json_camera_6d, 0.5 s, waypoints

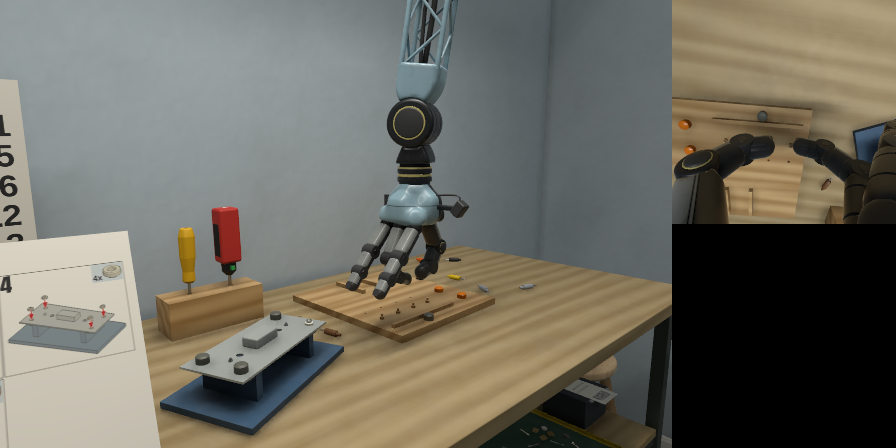R 140 101 880, 2 99 17, -73 13 -67, 21, tips 0 -23 157, 30 125 157, 0 21 160, -30 125 156. Camera 349, -2 -99 -17
{"arm": {"position": [0.140, 0.101, 0.880], "rotation": [0.686, 0.112, -0.719, -0.728, 0.126, -0.674], "gripper": 0.021, "thumb": [0.000, -0.023, 0.157], "index": [0.030, 0.125, 0.157], "middle": [0.000, 0.021, 0.160], "ring": [-0.030, 0.125, 0.156]}}

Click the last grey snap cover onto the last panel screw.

{"arm": {"position": [0.174, 0.148, 0.913], "rotation": [0.701, 0.105, -0.705, -0.712, 0.135, -0.689], "gripper": 0.022, "thumb": [0.000, -0.023, 0.157], "index": [0.030, 0.125, 0.157], "middle": [0.000, 0.021, 0.160], "ring": [-0.030, 0.125, 0.157]}}
